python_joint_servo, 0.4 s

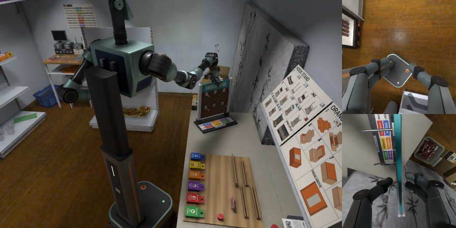R joints 51 -4 54 -9 -87 -59, 721 -226 1138, 30 -11 -95, 49 87 6, 25, tips 0 -22 145, 12 21 146, -12 21 147. L joints -55 10 133 0 -98 -142, 53 293 971, -34 14 -93, 82 52 -22, 39, tips 0 29 146, 12 -28 146, -12 -28 147. Torso joints 942. Base. Camera -685 -921 1878, 65 53 -55, 62 -78 -3
right.servo_j([0.883, -0.069, 0.938, -0.164, -1.521, -1.021])
right.gripper.move(0.025)
right.move_thumb(0.000, -0.022, 0.145)
right.move_index(0.012, 0.021, 0.146)
right.move_middle(-0.012, 0.021, 0.147)
left.servo_j([-0.955, 0.176, 2.320, 0.004, -1.717, -2.483])
left.gripper.move(0.039)
left.move_thumb(0.000, 0.029, 0.146)
left.move_index(0.012, -0.028, 0.146)
left.move_middle(-0.012, -0.028, 0.147)
torso.move(0.942)
base.move(0.000, 0.000, 0.000)

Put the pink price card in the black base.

right.servo_j([0.888, -0.070, 0.957, -0.165, -1.544, -1.024])
right.gripper.move(0.026)
right.move_middle(-0.012, 0.021, 0.146)
left.servo_j([-0.955, 0.177, 2.320, 0.005, -1.717, -2.482])
left.gripper.move(0.040)
